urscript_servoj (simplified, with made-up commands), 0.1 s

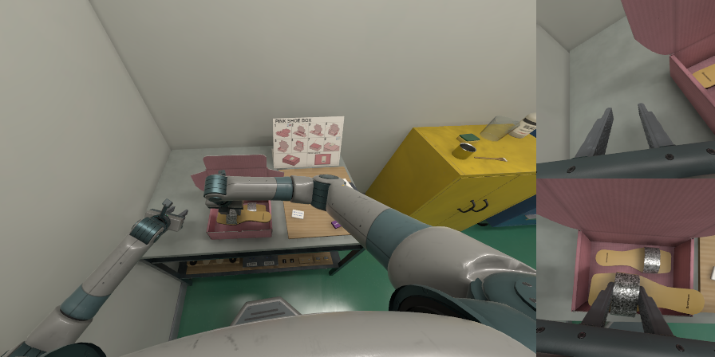R joints 54 4 -83 94 41 -98 95, 533 87 148, 23 -5 -97, -18 -98 1, 44. L joints 4 40 -26 112 10 -59 18, 597 338 107, 70 1 -72, -27 -92 -27, 49. Torso joints 914. Base. Head -8 50. Camera 132 -8 835, 63 -9 -77, -14 -99 0
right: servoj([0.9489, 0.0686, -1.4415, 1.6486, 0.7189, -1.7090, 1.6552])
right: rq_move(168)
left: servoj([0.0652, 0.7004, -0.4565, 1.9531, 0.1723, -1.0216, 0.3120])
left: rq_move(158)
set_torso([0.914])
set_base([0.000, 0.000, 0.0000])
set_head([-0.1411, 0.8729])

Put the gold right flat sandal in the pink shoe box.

right: servoj([0.9648, 0.0272, -1.4652, 1.6137, 0.7217, -1.6803, 1.5923])
right: rq_move(188)
left: servoj([0.0661, 0.6991, -0.4575, 1.9549, 0.1709, -1.0243, 0.3119])
set_base([0.000, 0.000, 0.0001])
